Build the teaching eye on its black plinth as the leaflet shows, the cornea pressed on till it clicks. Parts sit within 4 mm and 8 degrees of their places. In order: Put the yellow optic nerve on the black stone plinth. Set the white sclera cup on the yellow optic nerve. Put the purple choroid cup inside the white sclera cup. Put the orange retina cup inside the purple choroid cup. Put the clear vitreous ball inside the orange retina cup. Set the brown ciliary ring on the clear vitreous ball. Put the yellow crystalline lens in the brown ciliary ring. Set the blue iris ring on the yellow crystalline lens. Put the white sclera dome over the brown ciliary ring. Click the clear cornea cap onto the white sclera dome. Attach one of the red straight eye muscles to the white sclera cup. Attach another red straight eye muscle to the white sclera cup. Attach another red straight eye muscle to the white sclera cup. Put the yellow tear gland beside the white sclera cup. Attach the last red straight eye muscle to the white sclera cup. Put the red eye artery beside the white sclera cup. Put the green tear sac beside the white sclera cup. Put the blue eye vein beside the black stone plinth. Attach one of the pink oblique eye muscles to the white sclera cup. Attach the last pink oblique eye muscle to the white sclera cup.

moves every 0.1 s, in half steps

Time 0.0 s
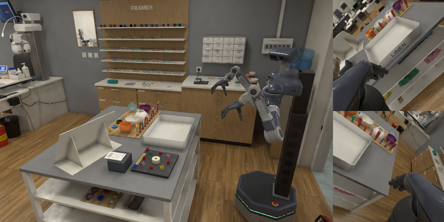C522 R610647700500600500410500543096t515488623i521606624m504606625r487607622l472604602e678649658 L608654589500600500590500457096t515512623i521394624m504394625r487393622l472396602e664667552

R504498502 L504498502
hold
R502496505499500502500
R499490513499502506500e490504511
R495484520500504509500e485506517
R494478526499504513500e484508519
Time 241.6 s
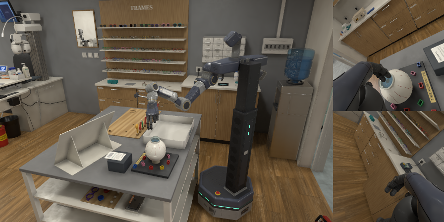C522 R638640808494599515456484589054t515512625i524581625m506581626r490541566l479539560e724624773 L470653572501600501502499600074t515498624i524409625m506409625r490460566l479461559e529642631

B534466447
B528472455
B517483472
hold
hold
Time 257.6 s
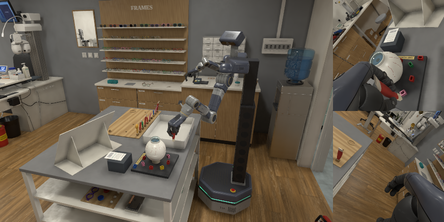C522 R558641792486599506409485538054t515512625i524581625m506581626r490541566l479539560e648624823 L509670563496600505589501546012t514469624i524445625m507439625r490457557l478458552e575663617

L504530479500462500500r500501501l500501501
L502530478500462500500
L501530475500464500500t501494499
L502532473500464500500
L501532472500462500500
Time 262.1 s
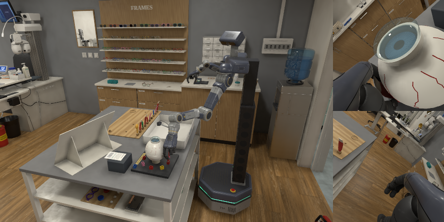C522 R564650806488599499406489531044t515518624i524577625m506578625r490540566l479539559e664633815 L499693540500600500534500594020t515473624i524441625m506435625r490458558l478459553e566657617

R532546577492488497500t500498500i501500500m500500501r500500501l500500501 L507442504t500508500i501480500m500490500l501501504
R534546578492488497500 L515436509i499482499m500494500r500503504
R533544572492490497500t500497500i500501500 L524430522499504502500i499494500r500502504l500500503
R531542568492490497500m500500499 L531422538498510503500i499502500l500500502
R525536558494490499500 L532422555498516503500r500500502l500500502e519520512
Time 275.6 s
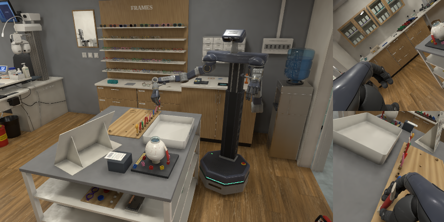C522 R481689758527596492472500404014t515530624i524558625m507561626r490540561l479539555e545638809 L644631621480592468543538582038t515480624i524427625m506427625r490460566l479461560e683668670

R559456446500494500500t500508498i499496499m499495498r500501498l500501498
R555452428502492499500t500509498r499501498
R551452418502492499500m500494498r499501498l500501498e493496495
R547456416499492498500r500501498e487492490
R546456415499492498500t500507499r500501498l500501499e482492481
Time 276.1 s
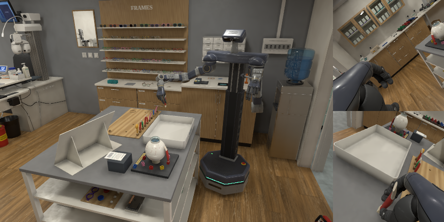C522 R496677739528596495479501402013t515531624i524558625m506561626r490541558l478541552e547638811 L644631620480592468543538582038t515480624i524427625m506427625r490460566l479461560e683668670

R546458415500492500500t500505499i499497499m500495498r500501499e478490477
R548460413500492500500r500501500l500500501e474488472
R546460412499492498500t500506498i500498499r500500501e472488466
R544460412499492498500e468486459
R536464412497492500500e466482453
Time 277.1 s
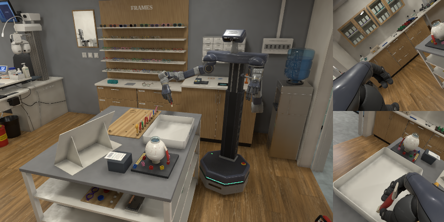C522 R507661699530595498491501400013t515531624i524557625m506561626r490542558l478541553e532630789 L644631620480592468543538582038t515480624i524427625m506427625r490460566l479461560e683668670

hold
R504498502498500501500
R504498502
hold
B503502499
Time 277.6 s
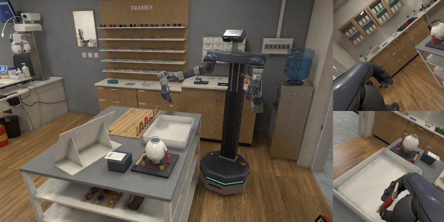C522 R506661698529596498491500400013t515531624i524557625m506561626r490542558l478541553e532630789 L644631621480592468543538582038t515480624i524427625m506427625r490460566l479461560e683668670

B508505496
B514509493
B520512490
B526516488
B532519485
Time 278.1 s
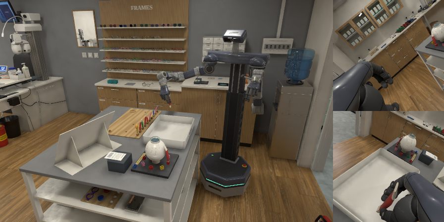C522 R504661693529596497488500401013t515531624i524557625m506561626r490542558l478541553e532630782 L640631611479592468546538580038t515480624i524427625m506427625r490460566l479461560e680668659

B536521483
B541524481
B545527479
B549529477
Rm500494497 B552530475
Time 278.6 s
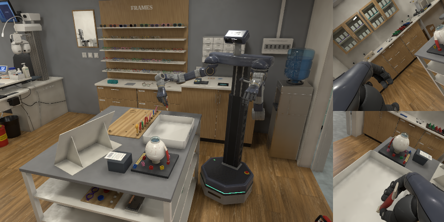C522 R497661677529596494481500402013t515531624i524557625m506561626r490542558l478541553e532630764 L626631586476592470552538576038t515480624i524427625m506427625r490460566l479461560e670668631

B554532474
B556533473
B558534472
B560535472
B560535472
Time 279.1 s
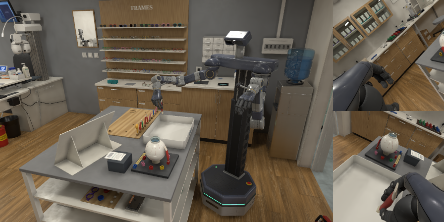C522 R486661658528596492470500404014t515530624i524557625m507561626r490542558l478541553e530630741 L605631553473592472559538571038t515480624i524427625m506427625r490460566l479461560e654668593

B560535472
B559534472
B557533473
B555532474
B552531475
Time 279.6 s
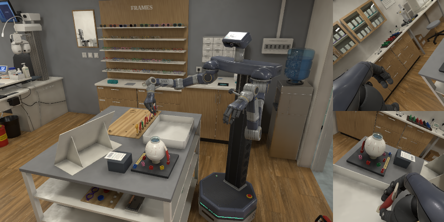C522 R473661639527596489461500408014t515530624i524557625m507561626r490542558l478541553e526630717 L581631522471592476567538564038t515480624i524427625m506427625r490460566l479461560e633667558

B549529476
B546527478
B542525480
B537522483
B531519485
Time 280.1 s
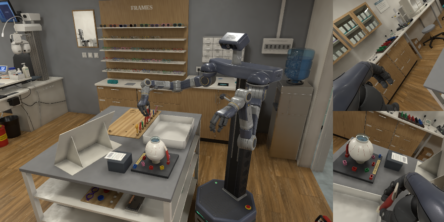C522 R462661626526596487453501412014t515530624i524557625m507561626r490542558l478541553e521630700 L559631501469592478572538559038t515480624i524427625m506427625r490460566l479461560e615667532

B526516487
B521512490
B515509493
B509506496
hold
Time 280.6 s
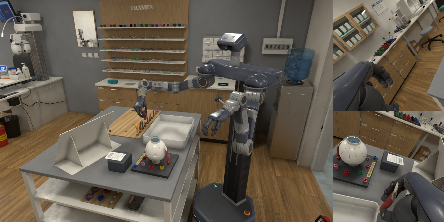C522 R457661620526596486450500413014t515530624i524557625m507561626r490542558l478541553e518630692 L550631492468592479574538556038t515480624i524427625m506427625r490460566l479461560e606667521

hold
hold
hold
hold
hold
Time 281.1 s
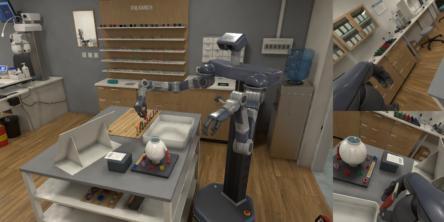C522 R457661621526596486450500413014t515530624i524557625m507561626r490542558l478541553e518630692 L550631493468592479574538556038t515480624i524427625m506427625r490460566l479461560e606667521

hold
hold
hold
R504504478500498500500
R505512452500496500500
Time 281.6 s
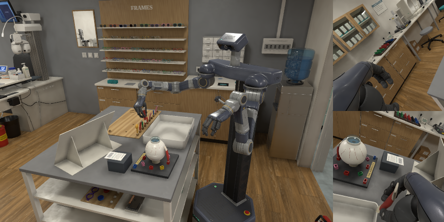C522 R457661619526596486451500413014t515530624i524557625m507561626r490542558l478541553e518630691 L550631493468592479574538556038t515480624i524427625m506427625r490460566l479461560e606668521

R506522427500494500500
R508526413500494500500
R510528405500492500500e470504448 L503500499
R510528405500492500500e469500445
R509528407499492502500e469504439
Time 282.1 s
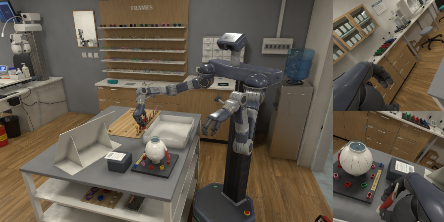C522 R458668598527595488456501410014t515530624i524557625m507561626r490542558l478541553e510632679 L550631492468592479574538556038t515480624i524427625m506427625r490460566l479461560e606668521

R509530407499492502500t501507499m499494497e473508432
R508532404500492500500t501508498i499497499e475504426
R508532404498494499500m499493496r500501499l500501499e477502423
R509534407499494502500m500493497r500501498
R510536409499492502500
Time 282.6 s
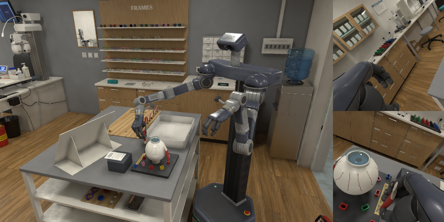C522 R460678570529595490464501407013t516531624i524557625m506560625r490543557l478542552e504633659 L550631492468592479574538556038t515480624i524427625m506427625r490460566l479461560e606668521

R508540413499492502500l501500499
R506540423499494502500
R506538445
R505532467498498499500
R504516487
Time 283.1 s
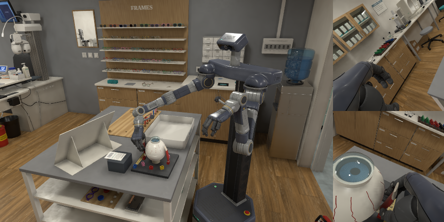C522 R461689552529595491468501405013t516531624i524557625m506561625r490543556l478542551e504635640 L550631492468592479574538556038t515480624i524427625m506427625r490460566l479461560e606668521

R504504497t499507499i499498500
Rt499506499m500494497
Ri500499500r500500501l500499501
hold
Rr500499502l500499502
